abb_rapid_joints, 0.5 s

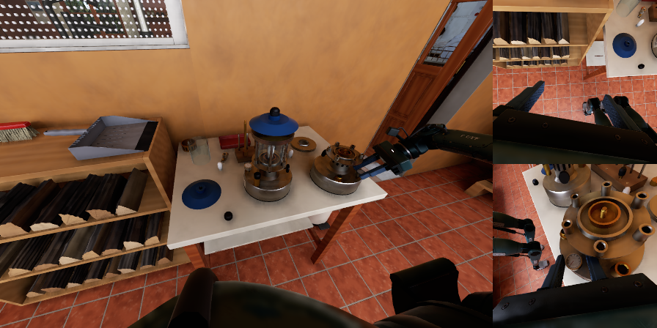R joints 101 75 -128 54 -25 82 -111, 439 -517 93, 20 69 -70, 96 -27 0, 39. L joints 140 99 -100 130 -77 101 19, 320 379 292, 41 -11 -91, -26 -97 0, 110. Torso joints 353. Base. Camera 112 -20 490, 75 -18 -64, -23 -97 0
T_ROB_R: MoveAbsJ [101.3,74.7,-128.3,54.3,-25.1,82.2,-110.7], vmax, fine, tool0;
T_ROB_R: g_MoveTo 38.5;
T_ROB_L: MoveAbsJ [140.4,99.0,-100.0,129.6,-77.3,101.4,19.4], vmax, fine, tool0;
T_ROB_L: g_MoveTo 110.0;
Set_torso [352.6];
Set_base [0.0,0.0,0.0];

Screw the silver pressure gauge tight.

T_ROB_R: MoveAbsJ [101.3,74.9,-128.2,54.5,-25.3,82.2,-110.7], vmax, fine, tool0;
T_ROB_R: g_MoveTo 17.5;
T_ROB_L: MoveAbsJ [140.3,98.9,-100.0,129.6,-77.3,101.4,19.4], vmax, fine, tool0;
Set_base [0.1,0.1,0.0];
